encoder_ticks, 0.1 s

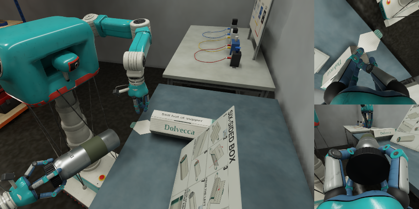R joints 9 53 -12 79 143 -77 37, 421 -337 885, 20 98 -5, 68 -18 -71, 66, tips 0 -39 122, 41 0 122, 0 41 122, -37 0 122. L joints 92 24 -79 73 -86 85 -99, 504 32 935, 0 1 -100, -97 -25 -1, 0, tips 0 -21 112, 18 0 131, 0 -24 130, -18 0 131. Torso joints 427. Base. Camera 901 -472 1430, -42 68 -60, 86 51 -2
2155,2649,1916,2943,3676,1168,2468,66,0,-39,122,41,0,122,0,41,122,-37,0,122,3094,2325,1147,2878,1064,3014,920,0,0,-21,112,18,0,131,0,-24,130,-18,0,131,427,0,0,2048

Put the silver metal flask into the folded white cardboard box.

2154,2646,1918,2941,3680,1166,2466,52,0,-13,114,5,-3,109,1,4,109,-3,-3,109,3094,2325,1147,2879,1064,3014,921,0,0,-23,110,18,0,130,0,-21,130,-19,0,131,427,-5,0,2048
